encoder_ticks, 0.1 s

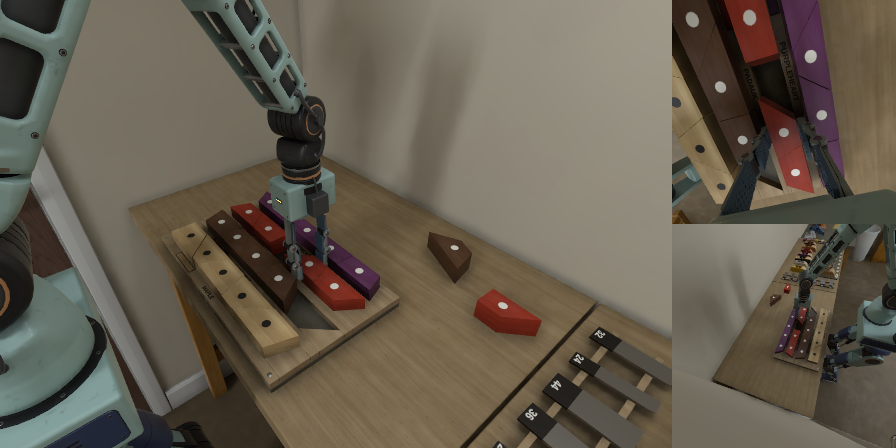R joints 3 28 13 119 -13 35 -71, 440 49 55, -2 -3 -100, 100 0 -2, 44. Torso joints 382. Base. Camera 137 -432 537, 50 65 -57, 78 -62 -3
2086,2372,2195,3402,1900,2446,1240,44,382,0,0,2048

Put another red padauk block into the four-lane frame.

2086,2372,2195,3402,1900,2446,1240,59,382,0,0,2048
